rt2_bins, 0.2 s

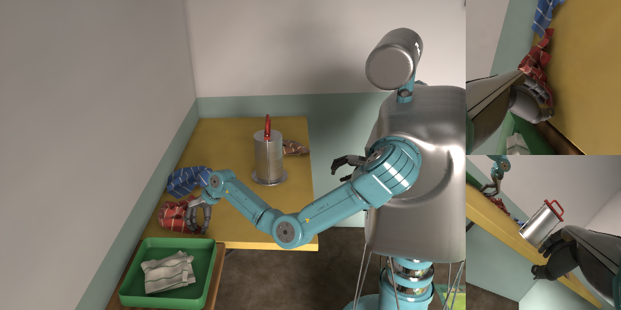R 301 -232 25, 66 10 -75, 74 11 67, 29, tips 15 25 124, 21 69 125, 4 69 125. L 656 247 19, -3 32 -95, -98 16 9, 21, tips 15 -29 124, 21 -66 126, 4 -64 125. Base. Camera 24 1076 865, 43 -76 -48, -89 -46 -8

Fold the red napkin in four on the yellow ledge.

0 128 128 128 128 128 128 177 128 128 128 128 128 128 128 128 128 111 121 128 128 128 123 200 128 128 128 128 128 128 128 128 128 128 128 128
